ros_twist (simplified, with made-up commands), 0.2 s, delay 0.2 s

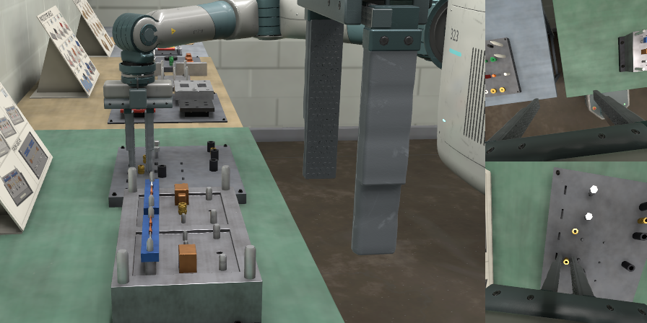R 602 -406 19, 0 0 -100, -100 1 0, 21. L 446 503 278, 0 0 -100, 0 -100 0, 128. Base. Camera 570 937 435, -12 -95 -29, -99 12 1

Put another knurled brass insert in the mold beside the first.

right_twist: {linear: {x: 0.000, y: 0.000, z: 0.000}, angular: {x: 0.00, y: 0.00, z: 0.00}}
right_gripper: {position: 0.000}
left_twist: {linear: {x: 0.000, y: 0.000, z: 0.000}, angular: {x: 0.00, y: 0.00, z: 0.00}}
left_gripper: {position: 0.128}
cmd_vel: {linear: {x: 0.000, y: 0.000}, angular: {z: 0.00}}
